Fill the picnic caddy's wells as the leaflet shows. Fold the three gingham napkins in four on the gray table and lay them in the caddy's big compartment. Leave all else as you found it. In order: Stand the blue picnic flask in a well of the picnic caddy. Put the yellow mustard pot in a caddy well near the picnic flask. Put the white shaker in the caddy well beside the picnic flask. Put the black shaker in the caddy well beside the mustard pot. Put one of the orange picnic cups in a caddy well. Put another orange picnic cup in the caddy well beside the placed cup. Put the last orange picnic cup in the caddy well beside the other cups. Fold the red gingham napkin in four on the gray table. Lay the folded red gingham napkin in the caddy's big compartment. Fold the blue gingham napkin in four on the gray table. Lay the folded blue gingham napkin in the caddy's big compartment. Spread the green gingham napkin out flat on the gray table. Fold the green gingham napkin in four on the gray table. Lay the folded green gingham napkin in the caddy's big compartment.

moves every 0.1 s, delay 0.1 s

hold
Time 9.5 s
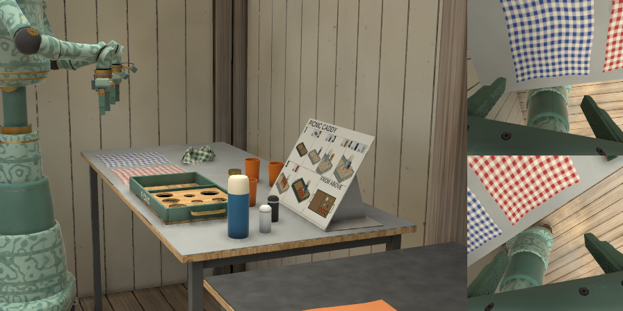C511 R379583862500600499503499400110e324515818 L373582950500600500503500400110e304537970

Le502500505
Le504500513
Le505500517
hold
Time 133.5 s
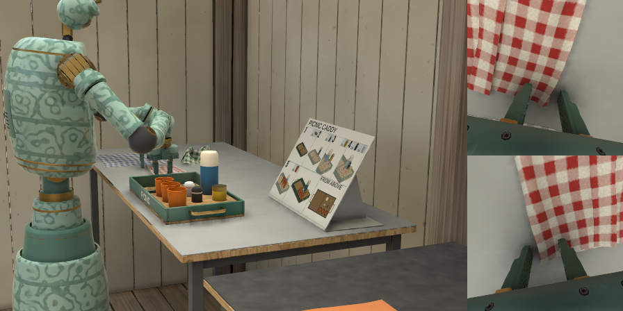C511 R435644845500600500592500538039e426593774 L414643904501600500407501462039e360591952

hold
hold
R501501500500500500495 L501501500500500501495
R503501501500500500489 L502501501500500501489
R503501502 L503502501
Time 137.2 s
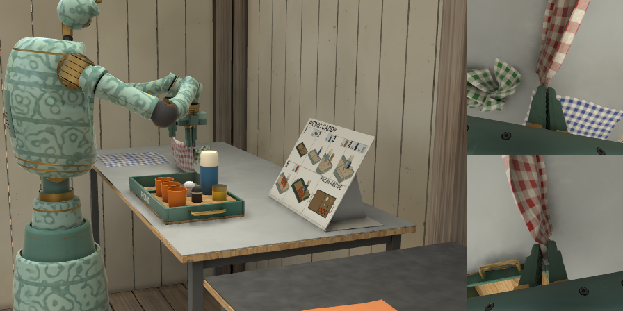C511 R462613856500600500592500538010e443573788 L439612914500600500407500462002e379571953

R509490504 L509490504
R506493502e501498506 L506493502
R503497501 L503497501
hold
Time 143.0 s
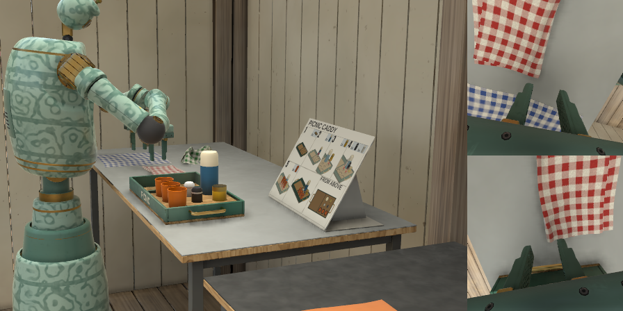C511 R431624845499600501589500546036e434585774 L406624899501600499411500454036e364582958

R516498512502485501500 L503499494498485499500
R516498513502483501500 L503499493498483499500
R517498514502482501500 L503499493498482499500
R516498515502481501500 L503498492498481498500
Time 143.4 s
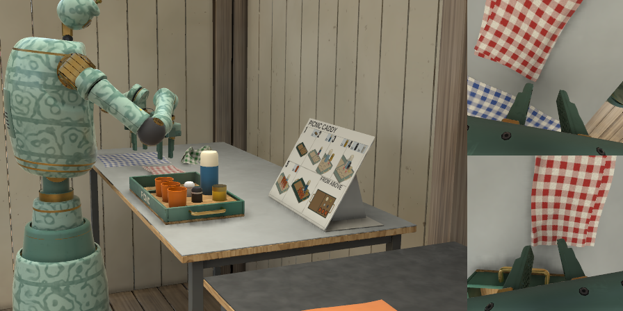C511 R438624850497600503576500565036e433587779 L407623897503600497424500435036e365582957

R516498515502481501500 L503498492499481498500
R514498514502482502500e499504518 L503499492499482498500e503503495
R512498513502482502500 L504499492499482498500
R510499513502483501500 L504499491499483498500
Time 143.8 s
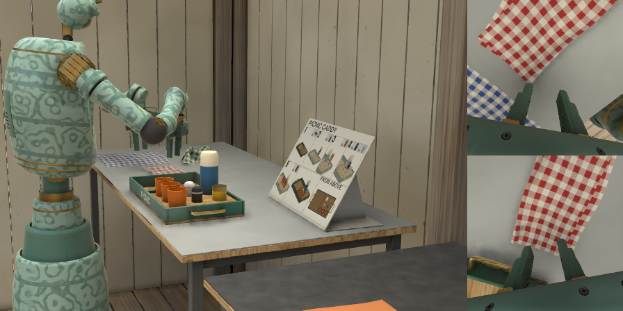C511 R445623857492600504552501585036e433588788 L409623893507600496448500415036e367583955

R508499513501484501500 L504499490499484497500
R507500514501484502503 L505500489499484497503
R505501517501483502500 L507501488499483497500
R504502519501482502503 L509502487499483497503
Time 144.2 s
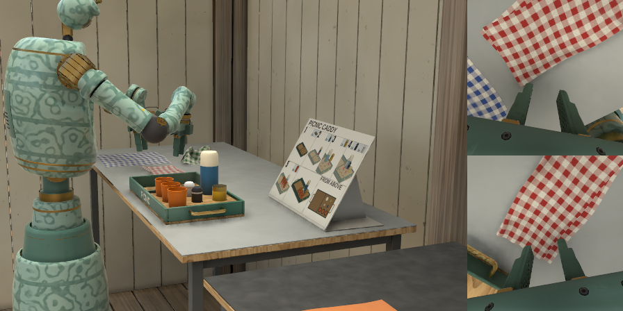C511 R448623862488599504533500594037e434588794 L411623889511599497467500405037e370583953

R503502520501482503500 L510503486499482497500e509505486
R503503520501483503503e501494525 L510503485499482497503e510506484
R502504521501483502500e500493525 L511503485500483497500e512504483
R501504520500483502500e497495526 L511504485500483497500
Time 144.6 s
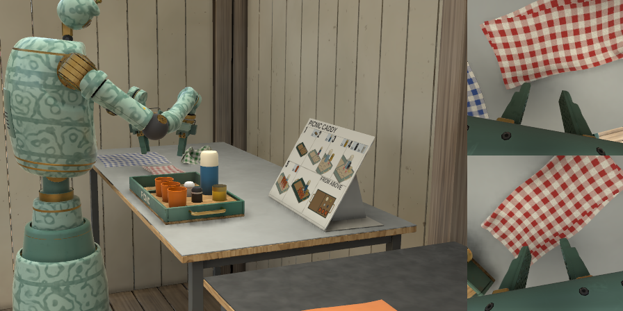C511 R450624871483599501507500600043e433586805 L415624884516599499494500400043e374584948

R500504518500484502500 L511504486500484497500
R499505517500485501503 L510504488500485498503
R499505515500487500500 L509505490501487498500
R498506512500488500500 L507507491500488499500
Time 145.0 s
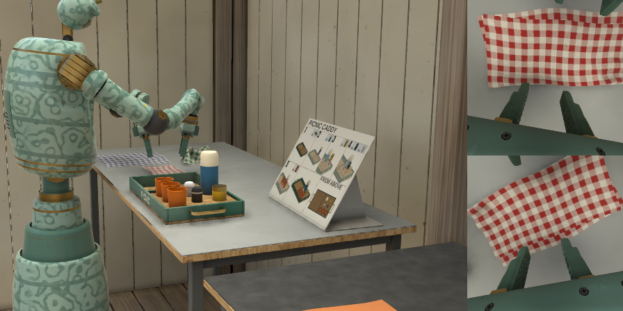C511 R450627879480598496482500598046e431584816 L420626878520598503518500402046e379585941

R496510508501489500500 L506509492500490499500
R495513506501491500500 L505511494500491500500
R495513504500493500500 L504512495500493500500
R495510503500495499500 L504510497500495500500
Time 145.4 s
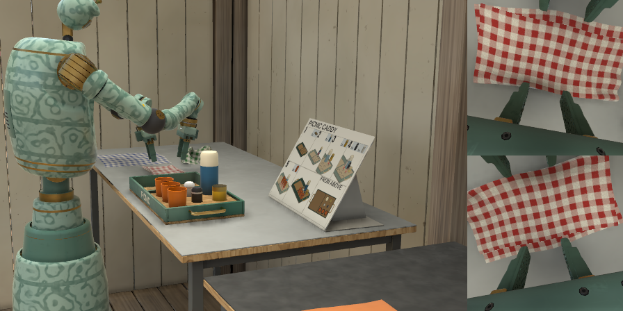C511 R449631883480598493466500594046e428584822 L423630875519598507533500406046e382586935

R497506501 L501506499500497500500
hold
R500500500500500500500
R500499500
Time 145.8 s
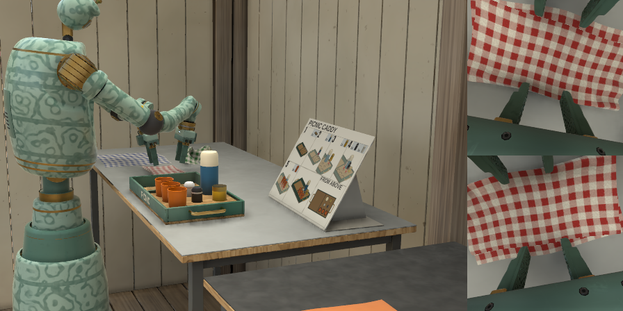C511 R448634883481598492462500593046e427585823 L424633874519598508538500408046e381588934

R500500500 L500501500
R500506499 L501507499
R501514498 L502513499
R501518497 L503517499
R501519498 L503518499
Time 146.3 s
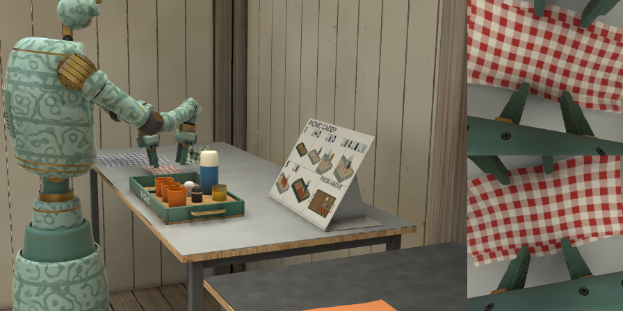C511 R448637883481598492462500593046e426586823 L424636874519598508538500408046e380589933

R500515499 L501514499
R500509499 L500509499
R500504500 L499505499
R500502500 L499503500
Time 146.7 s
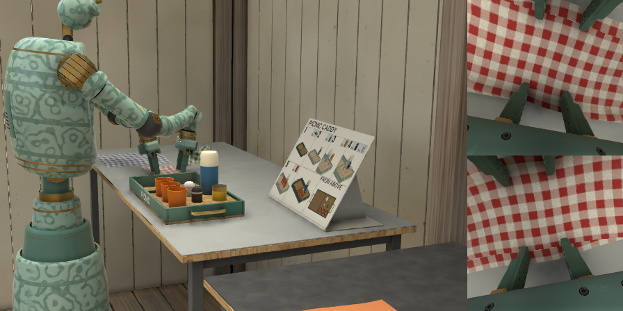C511 R448643882481598492462500593046e425588823 L425642873519598508538500408046e379592931

hold
L500501500
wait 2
R500500500500500500493 L500501500500500500493
hold
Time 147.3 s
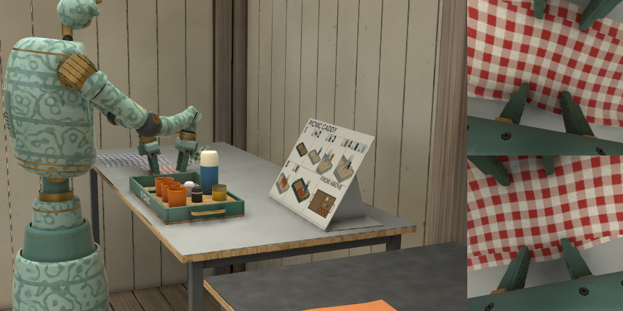C511 R448644883481598492462500593046e425588823 L425643873519598508538500408046e378592931

R499501500
hold
hold
R500501499500500500494 L499501500500500500494
hold
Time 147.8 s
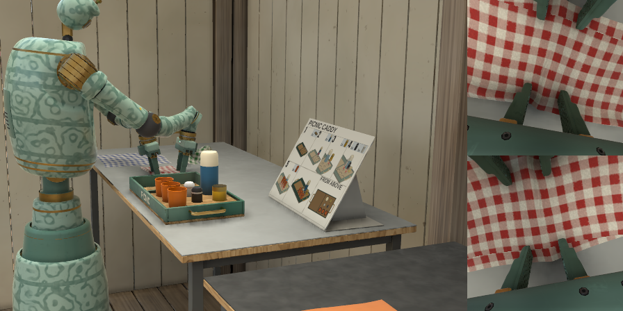C511 R448644883481598492462500593039e424588823 L425643873519598508538500408039e378592931

hold
R500501500500500501494 L500501500500500500493
hold
R499501500500500500500
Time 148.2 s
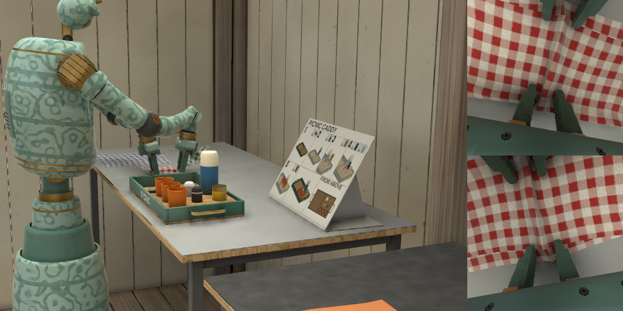C511 R448644883481598492462500593028e425588823 L425643873519598508538500407027e378592931

hold
R500501499500500500494 L500501500500500500494
hold
hold
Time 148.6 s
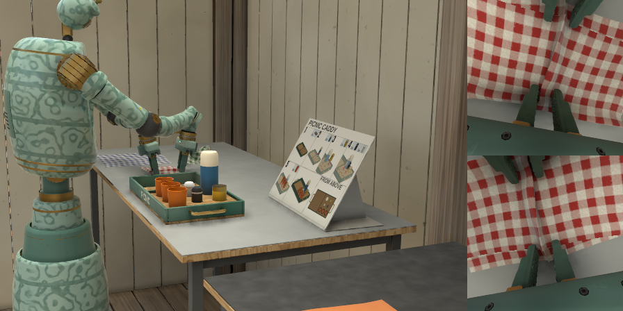C511 R448644883481598492462500593022e425588823 L425643873519598508538500407021e378592931

hold
R500501500500500500493 L500501500500500500494
hold
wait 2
R500501499500500500496 L499501500500500500495
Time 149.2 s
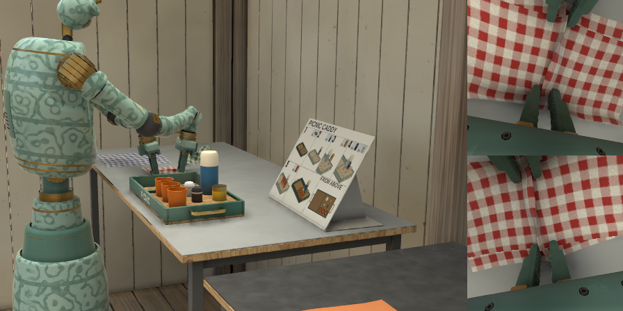C511 R448644883481598492462500593015e425588824 L425643873519598508538500407015e378592931

hold
R500501499
L500501500
R500501500500500500496 L500501500500500500496
hold
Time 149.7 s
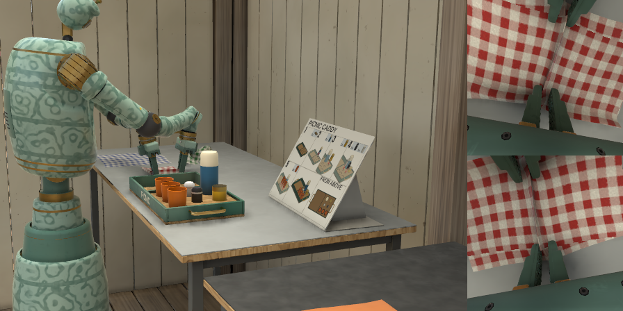C511 R448644883481598492462500593011e425588823 L425643873520598508538500407012e378592932

R500501499500500500503
hold
R500501499500500500495
hold
